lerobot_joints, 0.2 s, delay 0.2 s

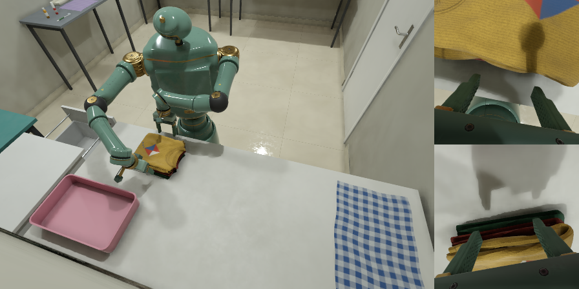R joints 97 31 -97 67 140 -109 -89, 560 -210 70, -28 11 -96, -36 -93 0, 78. L joints 96 -9 -100 107 103 -102 129, 323 -117 67, 18 -7 -98, -37 -93 0, 78. Torso joints 262. Base. Camera 1152 134 964, -63 1 -78, 6 100 -3
{"right_j1.pos": 96.9, "right_j2.pos": 30.6, "right_j3.pos": -97.1, "right_j4.pos": 66.5, "right_j5.pos": 140.0, "right_j6.pos": -109.3, "right_j7.pos": -88.8, "right_grip.pos": 71, "left_j1.pos": 96.4, "left_j2.pos": -9.2, "left_j3.pos": -99.8, "left_j4.pos": 107.4, "left_j5.pos": 103.2, "left_j6.pos": -101.5, "left_j7.pos": 128.7, "left_grip.pos": 71, "t1.pos": 262.1, "forward.pos": 0.0, "left.pos": 0.0, "turn_left.pos": 0.0}

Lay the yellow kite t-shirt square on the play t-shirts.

{"right_j1.pos": 98.2, "right_j2.pos": 31.0, "right_j3.pos": -98.8, "right_j4.pos": 67.6, "right_j5.pos": 138.6, "right_j6.pos": -106.8, "right_j7.pos": -89.6, "right_grip.pos": 71, "left_j1.pos": 96.7, "left_j2.pos": -9.4, "left_j3.pos": -99.5, "left_j4.pos": 107.1, "left_j5.pos": 105.1, "left_j6.pos": -101.7, "left_j7.pos": 128.3, "left_grip.pos": 71, "t1.pos": 261.8, "forward.pos": 0.0, "left.pos": -0.1, "turn_left.pos": 0.0}
